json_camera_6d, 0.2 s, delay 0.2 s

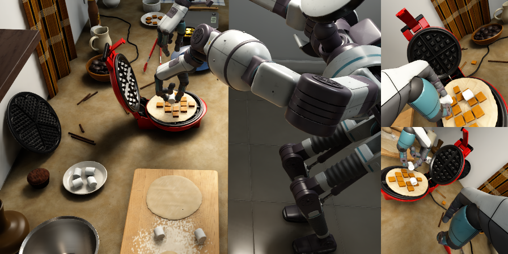R -70 -295 1600, 0 74 68, -77 43 -47, 13, tips 21 34 154, 23 81 155, 8 54 93. L -64 -102 1406, -1 74 67, 100 -2 3, 9, tips 22 -36 153, 24 -77 154, 9 -55 91. Camera 999, 0 -74 -67
{"right": {"position": [-0.070, -0.295, 1.600], "rotation": [0.634, 0.523, -0.569, -0.773, 0.428, -0.468], "gripper": 0.013, "thumb": [0.021, 0.034, 0.154], "index": [0.023, 0.081, 0.155], "middle": [0.008, 0.054, 0.093]}, "left": {"position": [-0.064, -0.102, 1.406], "rotation": [-0.036, -0.674, 0.738, 0.999, -0.020, 0.030], "gripper": 0.009, "thumb": [0.022, -0.036, 0.153], "index": [0.024, -0.077, 0.154], "middle": [0.009, -0.055, 0.091]}}

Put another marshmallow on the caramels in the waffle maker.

{"right": {"position": [-0.070, -0.294, 1.599], "rotation": [0.634, 0.523, -0.569, -0.773, 0.428, -0.469], "gripper": 0.013, "thumb": [0.021, 0.035, 0.154], "index": [0.023, 0.082, 0.155], "middle": [0.008, 0.054, 0.092]}, "left": {"position": [-0.064, -0.100, 1.410], "rotation": [-0.043, -0.674, 0.737, 0.999, -0.027, 0.034], "gripper": 0.008, "thumb": [0.022, -0.036, 0.153], "index": [0.023, -0.076, 0.154], "middle": [0.009, -0.055, 0.091]}}
